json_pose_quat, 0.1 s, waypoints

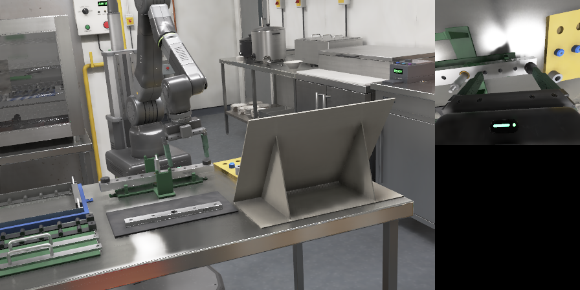R 473 -31 79, 2 9 -100, 19 98 9, 110. Base. Camera 1858 -686 524, -85 47 -26, 50 86 -8
{"arm": {"position": [0.473, -0.031, 0.079], "rotation": [0.005, 0.096, 0.994, 0.044], "gripper": 0.110}, "base": [0.000, 0.000, 0.000]}

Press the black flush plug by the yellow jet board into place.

{"arm": {"position": [0.473, -0.031, 0.068], "rotation": [0.004, 0.096, 0.994, 0.043]}, "base": [0.000, -0.001, 0.000]}
